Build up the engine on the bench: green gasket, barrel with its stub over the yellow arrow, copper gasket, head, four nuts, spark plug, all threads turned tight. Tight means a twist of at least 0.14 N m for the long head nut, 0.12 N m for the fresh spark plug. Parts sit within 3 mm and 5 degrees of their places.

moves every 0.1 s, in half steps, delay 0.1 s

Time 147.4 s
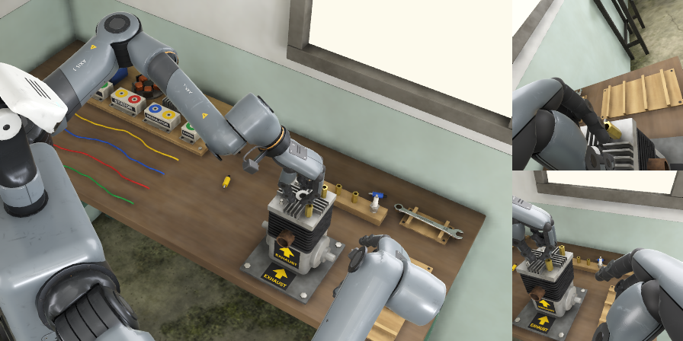C546 R545732423451582530552500586071t516487622i529605624m506544575r487540566e497732334 L526746477500600500400500506004t516473624i524448621m506456575r487460566e434697539

L492504477i501486503
R500500494 L476498476i501492501e496490500
R496498496 L469498484
L469500494i500502500
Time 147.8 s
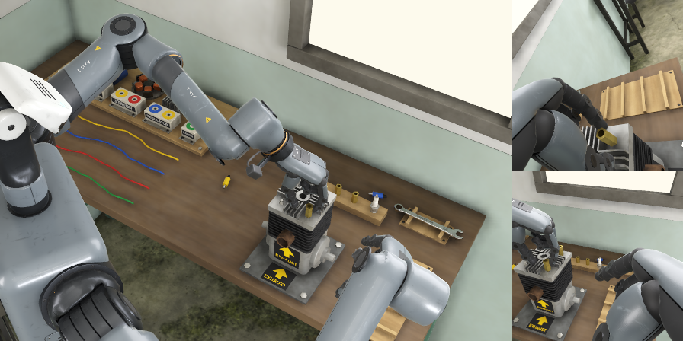C546 R546733423451582530552500586071t516487622i529605624m506544575r487540566e497732334 L527747474500600500400500506013t517472624i526430626m506456575r487460566e435697538

R498498504 L480500504i499507499
L495500510i499510499
R500500502 L508500519i499510498
L520500529i499507499
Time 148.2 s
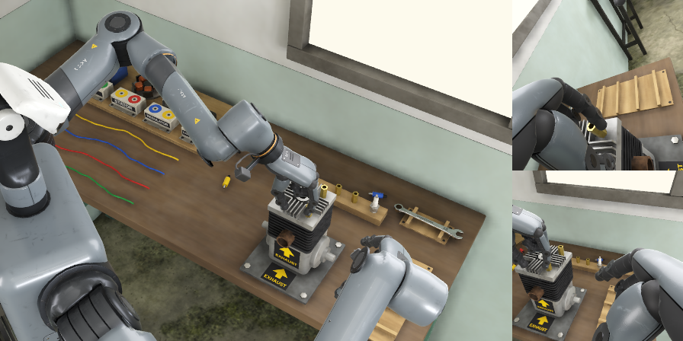C546 R546732423451582530552500586071t516487622i529605624m506544575r487540566e497732334 L522747472500600500400500506013t516473624i526430626m506456575r487460566e433696539

L531500534i499505499
R501500508 L537500537
L531500532
L520500527i501492502
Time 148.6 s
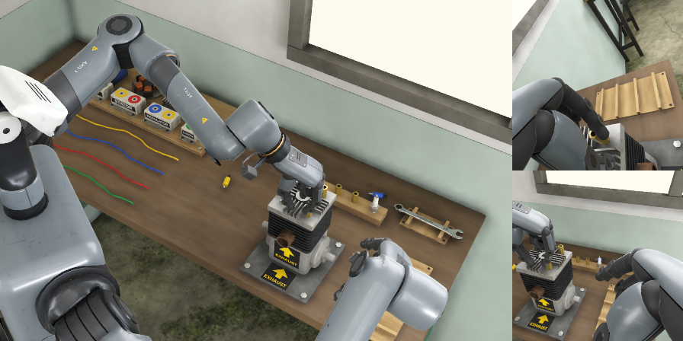C546 R545732421451582530552499585071t516487622i529605624m506544575r487540566e497732334 L526747472499600500400500509006t517473624i524444623m506456575r487460566e435697538

L506500520i501487503
L491500513i501485504
L483500509i501485503
L485502507i501487502
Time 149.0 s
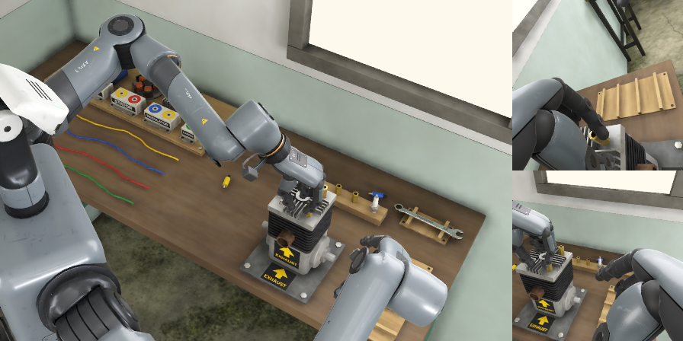C546 R545732423451582530552500586071t516487622i529605624m506544575r487540566e497732334 L525747472500600500400500507008t517472624i525440624m506456575r487460566e435697538

R500500500 L517502507
R500500498 L551502508e529500480
R504502498 L549504510e523496482
R504504500 L523504506i500501500
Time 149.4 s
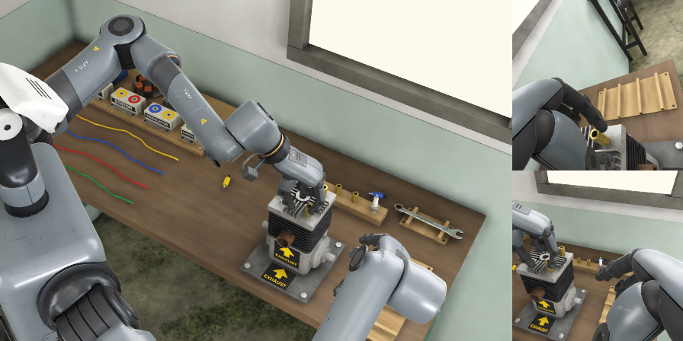C546 R545732423451582530552500586071t516487622i529605624m506544575r487540566e497732334 L527747473500600500400500506013t517472624i526429625m506456575r487460566e436697537

Li499506500
Li499506499
hold
Li500502500
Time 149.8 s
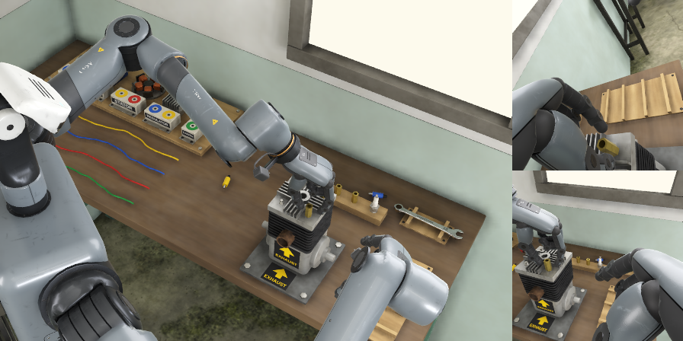C546 R545732423451582530552500586071t516487622i529605624m506544575r487540566e497732334 L530747473500600500400500506012t516473624i525432625m506456575r487460566e438697536

L502502502i500501500
R500500502 L500502504
hold
hold
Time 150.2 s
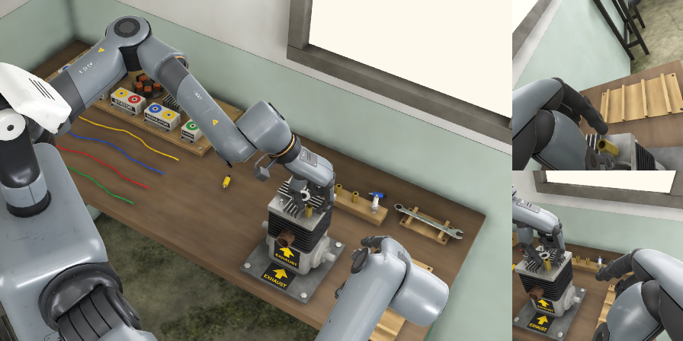C546 R546732423451582530552500586071t516487622i529605624m506544575r487540566e497732334 L530748473500600500400500506011t516473624i525434625m506456575r487460566e438697536

hold
hold
hold
hold
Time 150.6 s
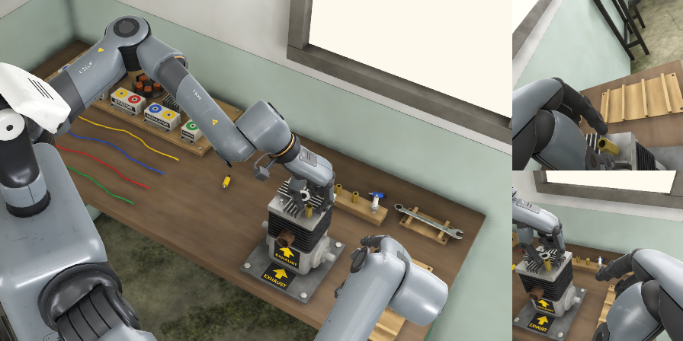C546 R546732423451582530552500586071t516487622i529605624m506544575r487540566e497732334 L530748473500600500400500506011t516473624i525435625m506456575r487460566e438697536

L492500507
L487500511
L478500502
L473500490
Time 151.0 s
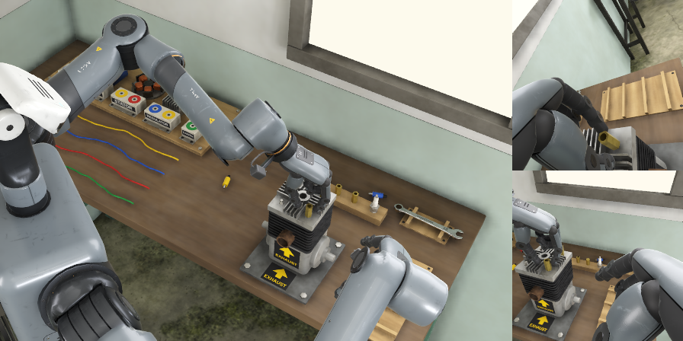C546 R546732423451582530552500586071t516487622i529605624m506544575r487540566e497732334 L528748475500600500400500506011t516473624i525434625m506456575r487460566e436697537

L469500488
L469500490i499507499
L478502500i499512498
L491500513i499513498
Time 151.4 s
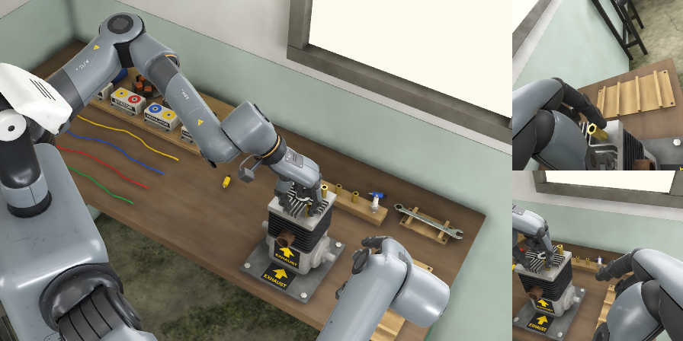C546 R546733423451582530552500586071t516487622i529605624m506544575r487540566e497732334 L523748472500600500400500506014t517473624i526428626m506456575r487460566e434697539

R498498504 L508500521i499509498
L522502526
L532504524i500498501
L535506513i501492503
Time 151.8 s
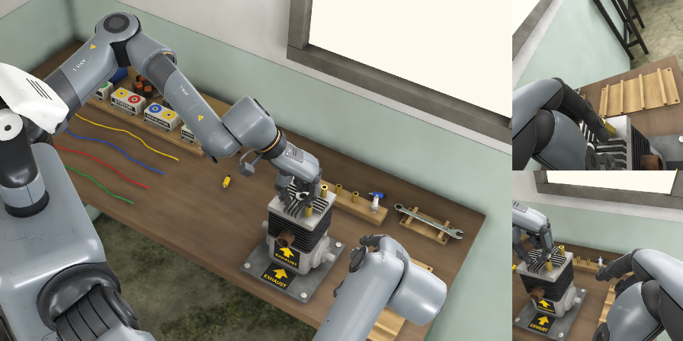C546 R545732423451582530552500586071t516487622i529605624m506544575r487540566e497732334 L525747476501600500400501506005t516473624i524447621m506456575r487460566e433697539

L526506498i501487504
L509506481i501486504
R500500496 L488500477500500500500i501491502
L474498480i500498500e494490502
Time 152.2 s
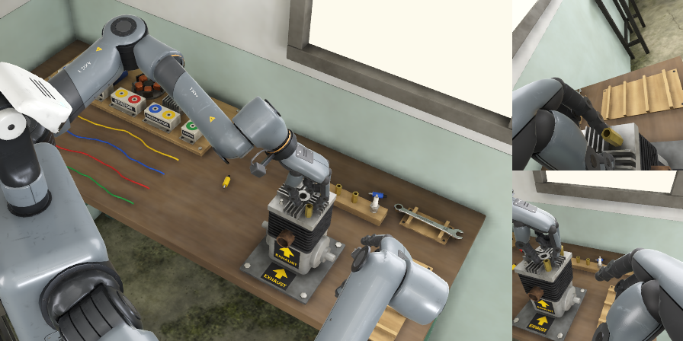C546 R546733423451582530552500586071t516487622i529605624m506544575r487540566e497732334 L528748475500600500400500506011t517472624i525433626m506456575r487460566e435698538

R498498502 L469498488
L471500494i499506498
L480502504i499510498
L493500513i499511498
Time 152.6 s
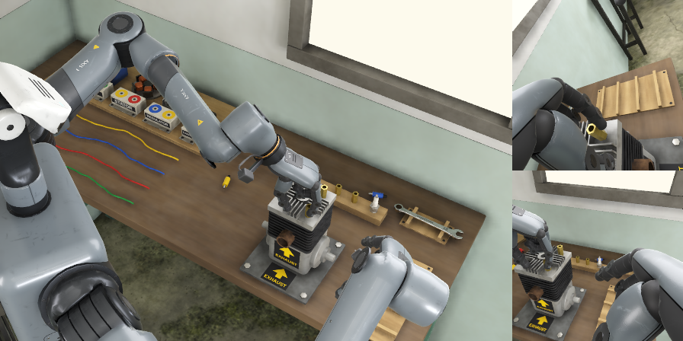C546 R546733423451582530552500586071t516487622i529605624m506544575r487540566e497732334 L523748472500600500400500506014t516473624i526429626m506456575r487460566e434697539

L508500521i499507499
L520500529
L532502530
R502502504 L538504521i500493502
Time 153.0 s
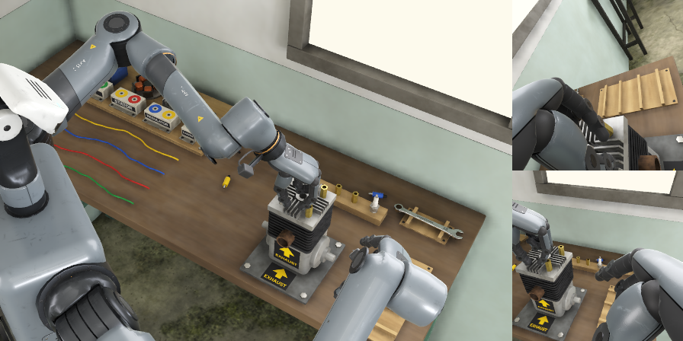C546 R545732423451582530552500586071t516487622i529605624m506544575r487540566e497732334 L524747475500600500400500506005t516473624i524446622m506456575r487460566e433697539

L528508500i501487504
R504502498 L511506481i501486504
L488500477i501491502
L474498480i500498500
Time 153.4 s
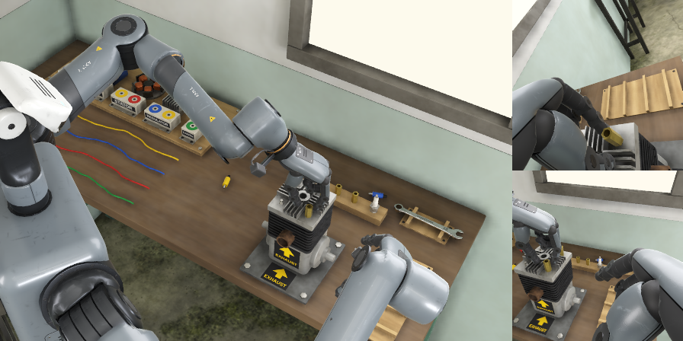C546 R546733423451582530552500586071t516487622i529605624m506544575r487540566e497732334 L528748475500600500400500506011t516473624i525433625m506456575r487460566e435698538

R496498500 L469498486
R498500502 L476500496i499506499
L512500503i499510499
L547500508i499510498e525498482
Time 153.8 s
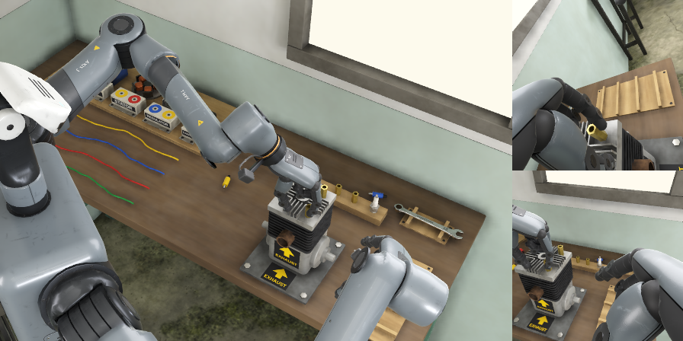C546 R546732423451582530552500586071t516487622i529605624m506544575r487540566e497732334 L524748472500600500400500506014t516473624i526429626m506456575r487460566e434698539

L541500511i499506499
hold
L502500502i500499500
Li500497500
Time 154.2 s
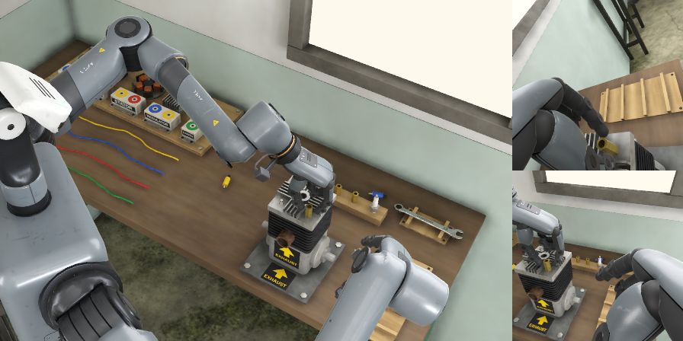C546 R546733423451582530552500586071t516487622i529605624m506544575r487540566e497732334 L530748474500600500400500506009t516473624i525438624m506456575r487460566e438697536

hold
hold
L504478506
L507458517500502500500
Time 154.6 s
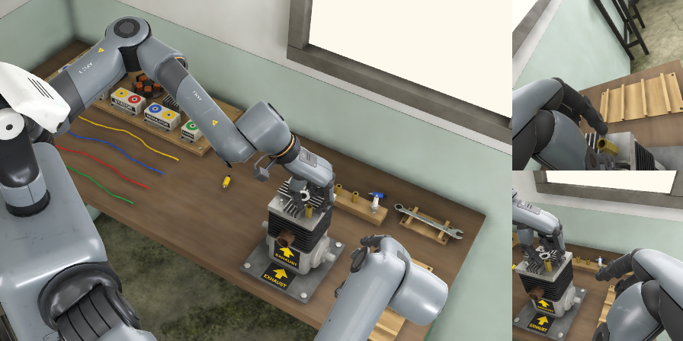C546 R546732423451582530552500586071t516487622i529605624m506544575r487540566e497732334 L530748474500600500400500506010t516472624i525435624m506456575r487460566e438697536

L522462548500506500500
L536482579500508500500
L544494597500510500500
L546500599498510500500e492506507
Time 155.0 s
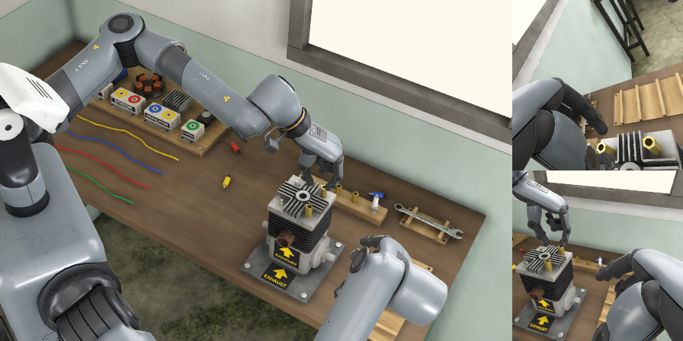C546 R545732423451582530552500586071t516487622i529605624m506544575r487540566e497732334 L536741486500600500401500510010t516472624i525435624m506456575r487460566e435696537

L546502597500510500500
L543504593502510498500
L541516591500510498500
L541532589500508500500
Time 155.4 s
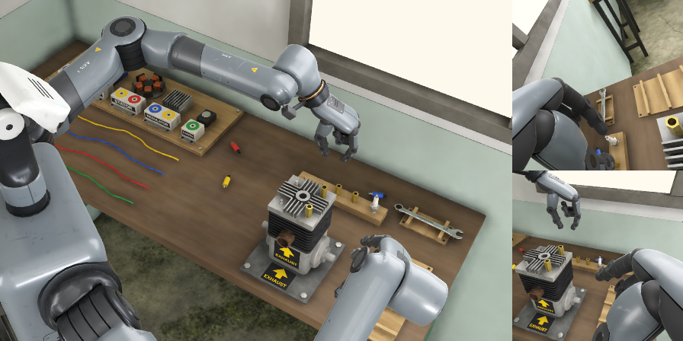C546 R545732423451582530552500586071t516487622i529605624m506544575r487540566e497732334 L546742508500600500402500518010t516472624i525435624m506456575r487460566e436699538

L536554579500508500500
L531572564
L520590545502504500500e515542489
L512598527e513540491
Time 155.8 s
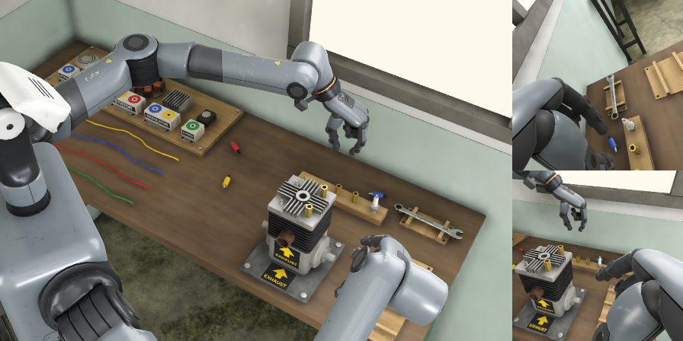C546 R546732423451582530552500586071t516487622i529605624m506544575r487540566e497732334 L554755524499600499403499523010t516472624i525435624m506456575r487460566e441707535

L505604514502502498500e506546494
L500604504e508548493
L500582502
L500556500
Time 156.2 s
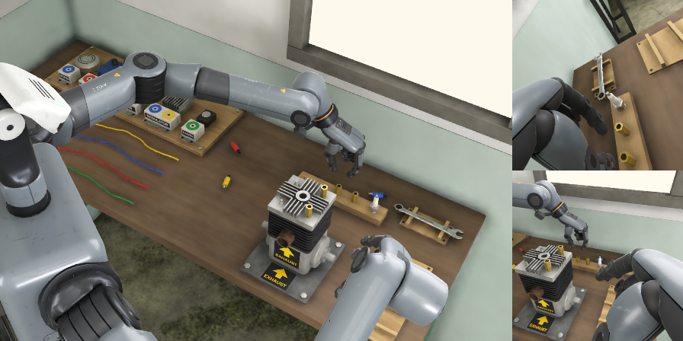C546 R546732423451582530552500586071t516487622i529605624m506544575r487540566e497732334 L555778526499600500403499525010t516472624i525435624m506456575r487460566e443717533

L498530498
L500508498
hold
hold
hold
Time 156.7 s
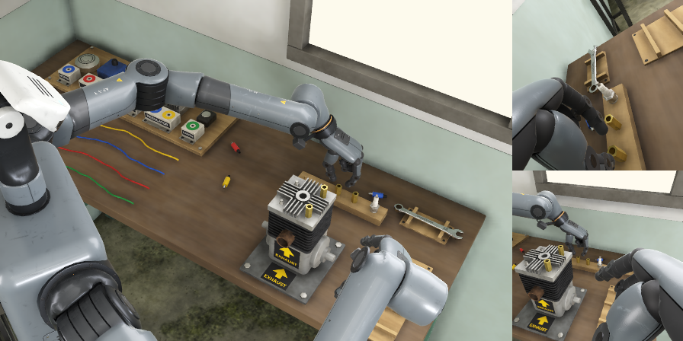C546 R545732423451582530552500586071t516487622i529605624m506544575r487540566e497732334 L555783526500600500403500525010t516472624i525435624m506456575r487460566e444720532

hold
L498498500
L498496500
hold
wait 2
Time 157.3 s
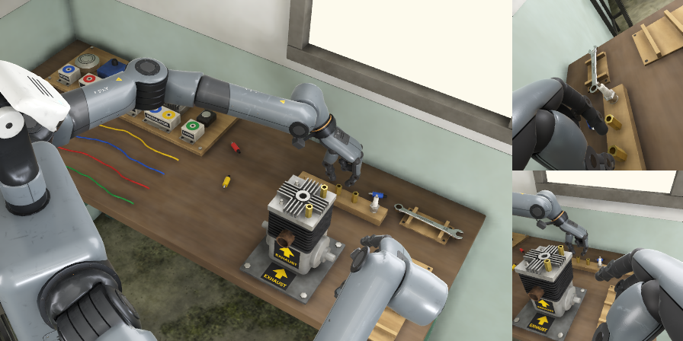C546 R545732423451582530552500586071t516487622i529605624m506544575r487540566e497732334 L554783526500600500403500525010t516472624i525435624m506456575r487460566e443720532

hold
L500518502
L502536504
L502538502
L500526500
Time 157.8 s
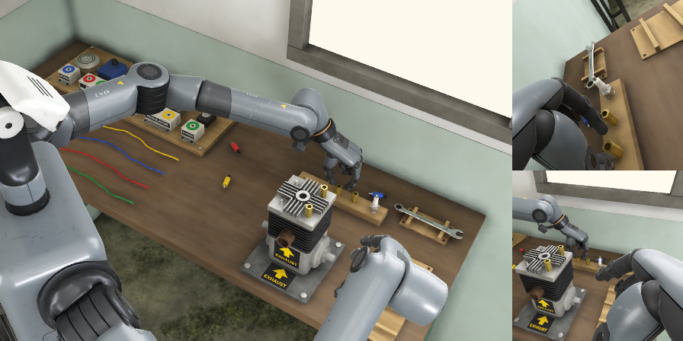C546 R545732423451582530552500586071t516487622i529605624m506544575r487540566e497732334 L555788527500600500403500525010t516472624i525435624m506456575r487460566e444722531

L498512500
hold
hold
hold
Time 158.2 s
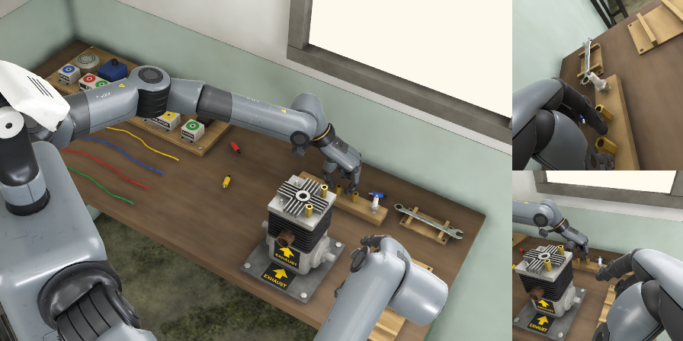C546 R545732423451582530552500586071t516487622i529605624m506544575r487540566e497732334 L555790527500600500403500525010t516472624i525435624m506456575r487460566e445724530

Lt500498500
L500500500500502500500t501495500i500503500
L500500500
Lt500495500i500503500
Lt500496500i500503500
Lt500501500i500503500
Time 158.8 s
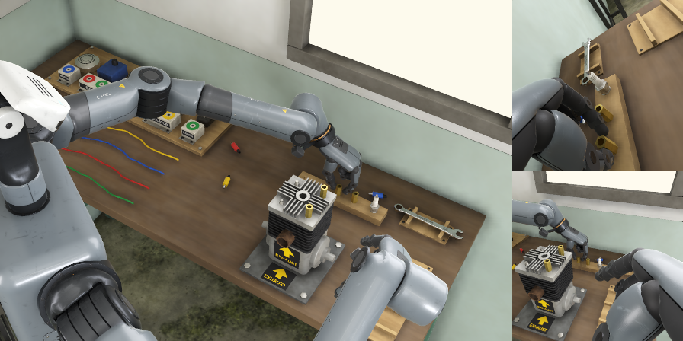C546 R545732423451582530552500586071t516487622i529605624m506544575r487540566e497732334 L555790527500600500403500526004t517468624i525437624m506456575r487460566e445724530

Li500504501
Li500504501
L500492500i500505500
L500480500i499507499
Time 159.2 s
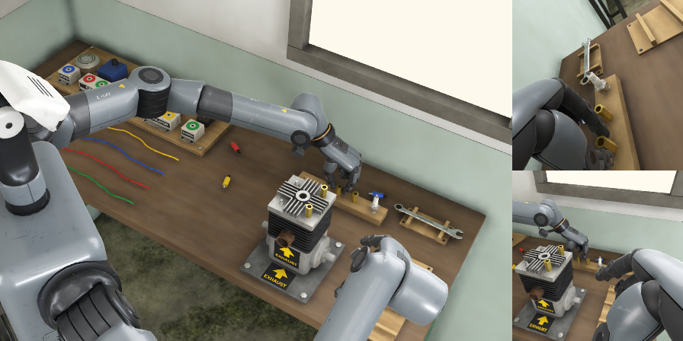C546 R546732423451582530552500586071t516487622i529605624m506544575r487540566e497732334 L555791527500600500403500526003t517469624i525441626m506456575r487460566e445724530

L500452500t500496499i499504498
L500426502t501491498i500507497m500500498r500500499e497460512
L500406502t501486496i499510496m500500497r500500497e497452512
Re502500500 L498400500t502486496i499511496m500500497e495452510
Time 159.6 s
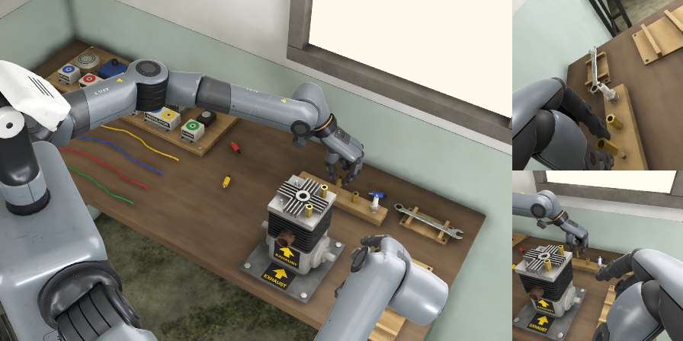C546 R546732423451582530552500586071t516487622i529605624m506544575r487540566e497732334 L555781527500600500403500526002t516469624i524444625m506456575r487460566e444719532

L500398498m500500497r500500497e498456506
L500398498498498500500t503489497i499512495m500500497r500500497e498452502
L494398494498490500500m500500497e490450507
L485404485500482502500m500500497r500500497e481450510
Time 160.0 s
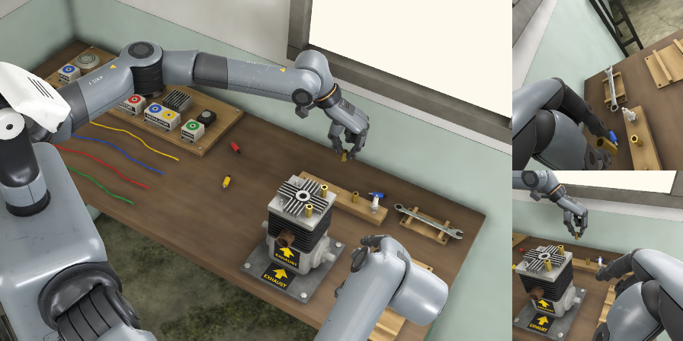C546 R546732423451582530552500586071t516487622i529605624m506544575r487540566e497732334 L555758527500600500403500525000t515467623i524444625m506456571r487459562e443709534

L478422478500474500500
L474446474500468500500t504488497m500500497r500499497
L472466472500464502500
L472478472500464502500m500500497r500499498
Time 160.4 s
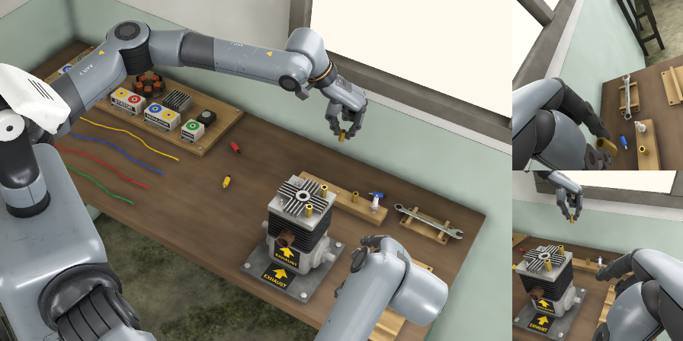C546 R545732423451582530552500586071t516487622i529605624m506544575r487540566e497732334 L550741522500600500400500506000t515467623i524445625m506456567r487459559e437699537

L472486470500464500500
L472490470500464500500
L470494470500464500500m500499499r500499499
L472498470500464502500
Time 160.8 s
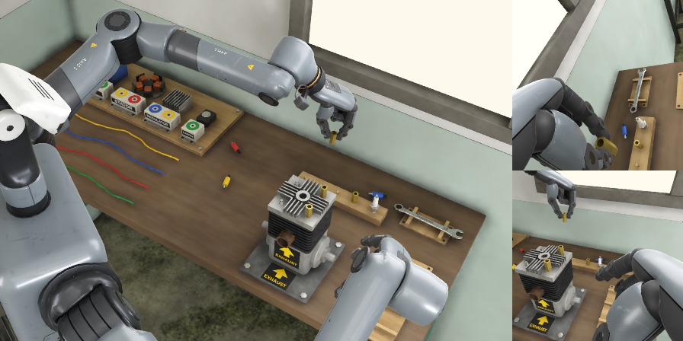C546 R545732423451582530552500586071t516487622i529605624m506544575r487540566e497732334 L544738516500600500402500478000t516467623i524444625m506456564r487458557e433694538

L472500472498462502500
L472500470498464500500
L472498470500464500500
L472498470500464502500
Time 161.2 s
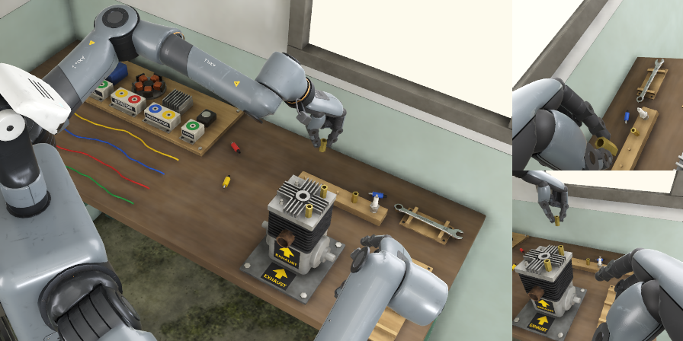C546 R546732423451582530552500586071t516487622i529605624m506544575r487540566e497732334 L538737509500600499412500452001t516467623i524444625m506455564r486457556e433692538

L472500470500464502500e515482485
L472502470500464502500
R500500500 L470500470500464502500
L472502470500464502500
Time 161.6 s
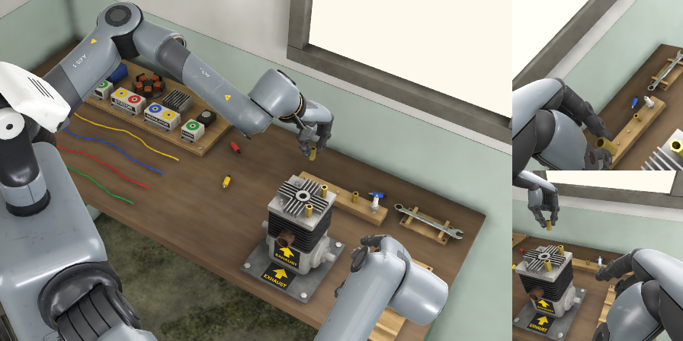C546 R546732423451582530552500586071t516487622i529605624m506544575r487540566e497731334 L531737503500600500429500430001t516467623i524444625m506455564r486457556e436689535

L472508470500464500500
L472516472500466500500
L482524481500478502500
L493528490500490502500
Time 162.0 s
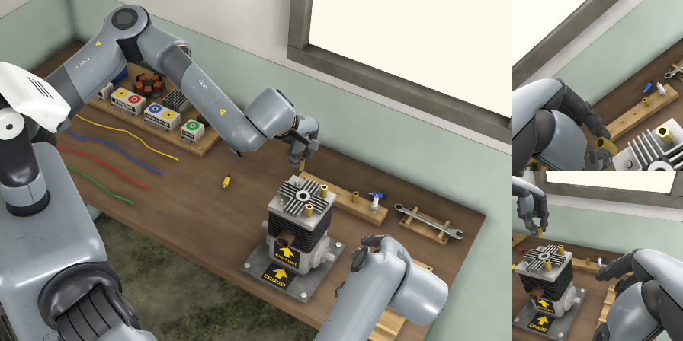C546 R546732423451582530552500586071t516487622i529605624m506544575r487540566e497732334 L525739496501600499451500413001t516467623i524444625m506455564r486457556e440688531

L498520498
hold
hold
Lt505488496
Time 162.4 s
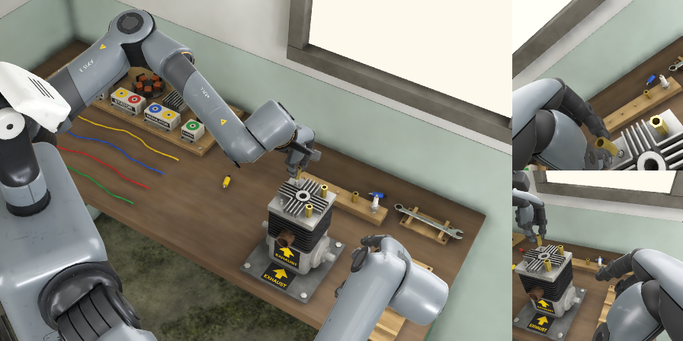C546 R546732423451582530552500586071t516487622i529605624m506544575r487540566e497732334 L524743495500600500455500411001t516467623i524444625m506455564r486457556e442690530

hold
hold
hold
hold
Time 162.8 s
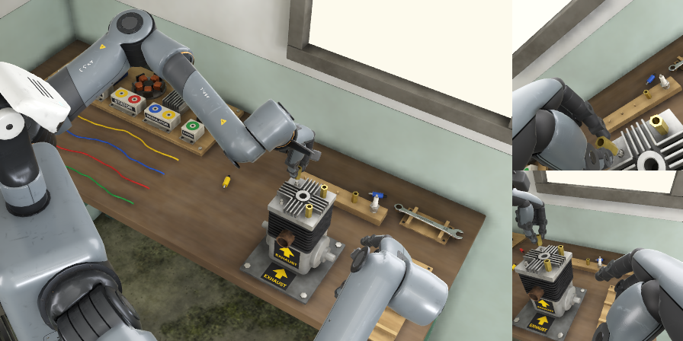C546 R546732423451582530552500586071t516487622i529605624m506544575r487540566e497732334 L524743495500600500455500411001t517467623i524444625m506455564r486457556e442690530

L500502502502500498500
L500508502502500494500e496498502
L498512502501500492500e494498504
L498510500
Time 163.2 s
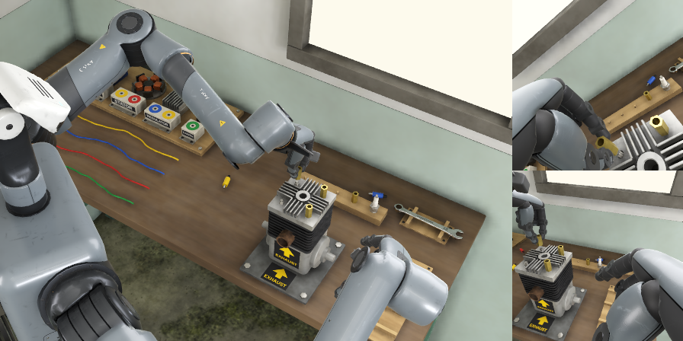C546 R546732423451582530552500586071t516487622i529605624m506544575r487540566e497732334 L524744495502600500455501411001t517467623i524444625m506455564r486457556e441690531

L498510500
L500512500
L500512500
L500510500
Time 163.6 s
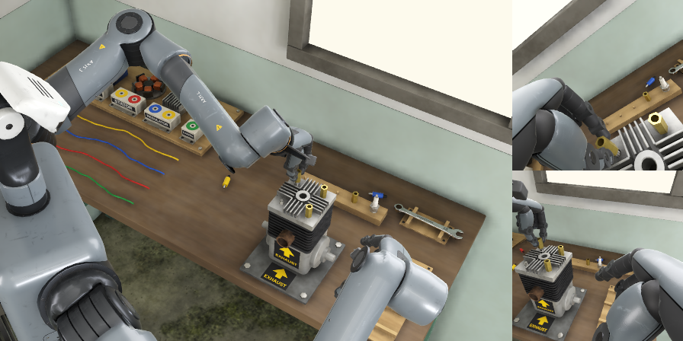C546 R546732423451582530552500586071t516487622i529605624m506544575r487540566e497731334 L524746495504600501455502411001t517467623i524444625m506455564r486457556e441690531

L500510500
L500498500
hold
L500500502
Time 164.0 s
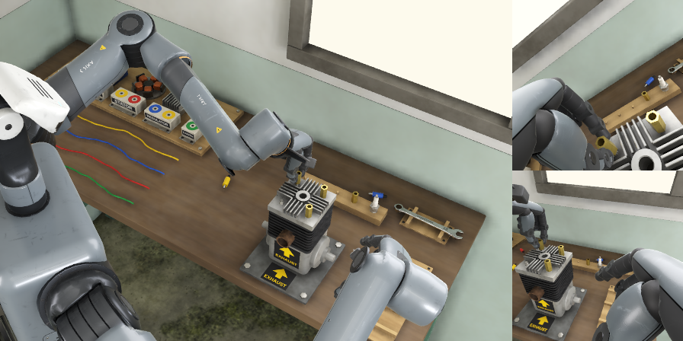C546 R545732423451582530552500586071t516487622i529605624m506544575r487540566e497731334 L524747495504600501455503411001t517467623i524444625m506455564r486457556e441691531

Lt502488497
hold
hold
L500500502500532500500
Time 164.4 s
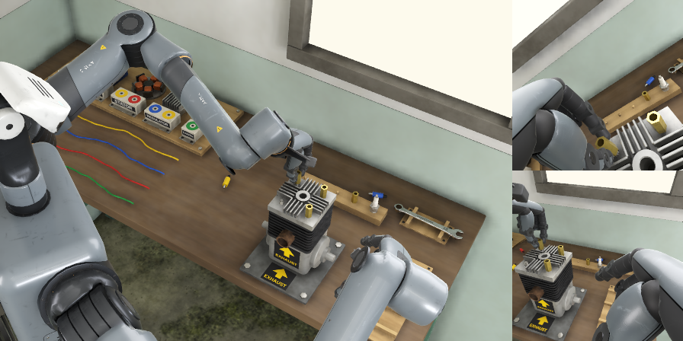C546 R545732423451582530552500586071t516487622i529605624m506544575r487540566e497732334 L524747495504600501455502411001t517467623i524444625m506455564r486457556e441691531

L502500502500564500500
L500500504500574498500e445504542
L500500502500576498500
L502500500500576500500
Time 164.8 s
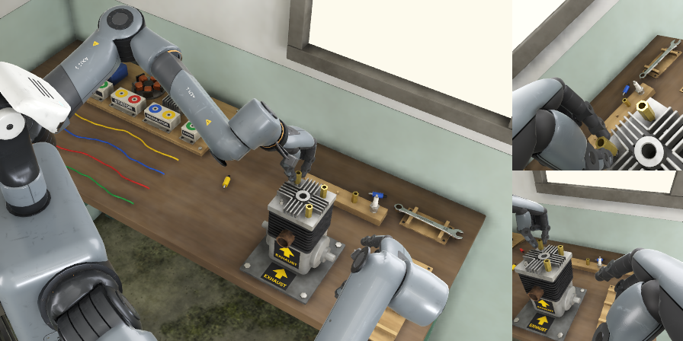C546 R546732423451582530552500586071t516487622i529605624m506544575r487540566e497731334 L524747496504600500425503434001t516467623i524444625m506455564r486457556e433692538

L504498500498576500500
L502498500498576498500e458504521
L500498502498570498500
L500498502498542498500
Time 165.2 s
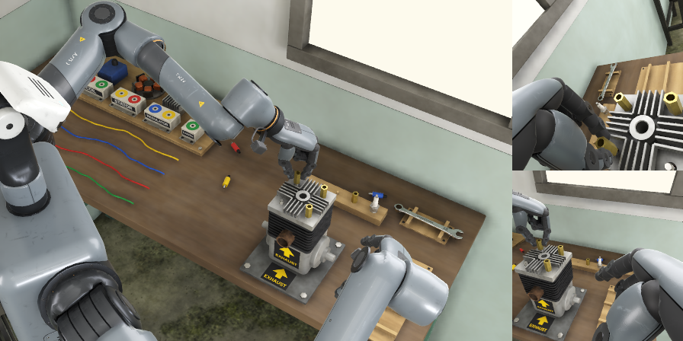C546 R546732423451582530552500586071t516487622i529605624m506544575r487540566e497731334 L525747495503600498401502486001t516467623i524444625m506455564r486457556e423693544

hold
L500498498500502500500
hold
hold
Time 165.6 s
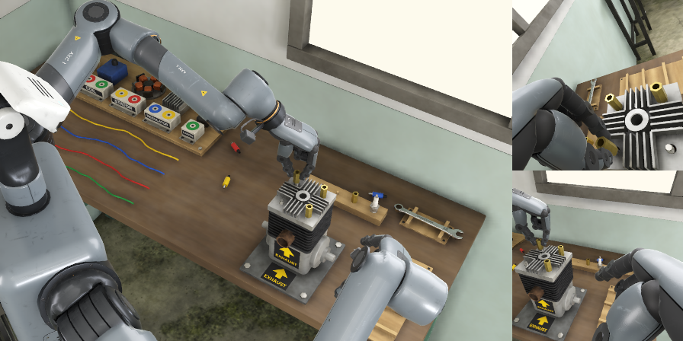C546 R546732423451582530552500586071t516487622i529605624m506544575r487540566e497731334 L525747496503600497400503505001t516467623i524444625m506455564r486457556e421694545

L500500500
hold
L500502500
hold
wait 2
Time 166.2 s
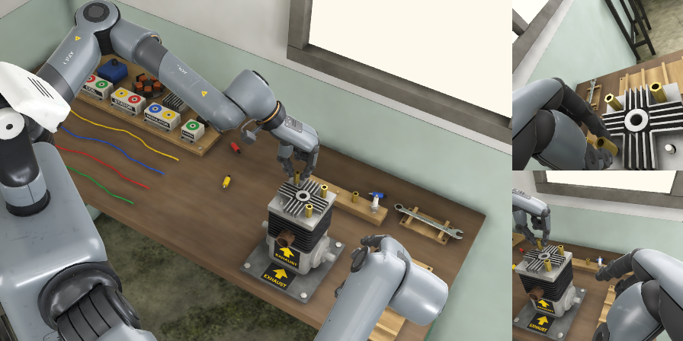C546 R546732423451582530552500586071t516487622i529605624m506544575r487540566e497731334 L525747496503600497400503505001t516467623i524444625m506455564r486457556e421694545

Lt502494498i500506498
Lt500501500i500501500
Li500499500
Lt500501500i500499500
Lt500502500i500498500
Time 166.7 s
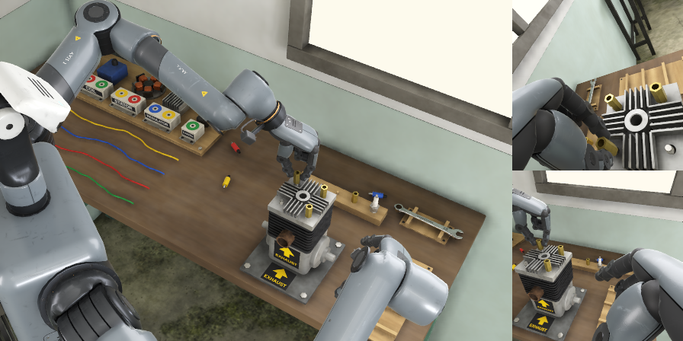C546 R546732423451582530552500586071t516487622i529605624m506544575r487540566e497731334 L525747496503600497400503505004t516469623i524443625m506455564r486457556e421694545

Lt500503500i500497500
L500500500t501506500i501492500m500501504r500501504
Lt501503500m500501507r500501505
Lm500501507r500501505
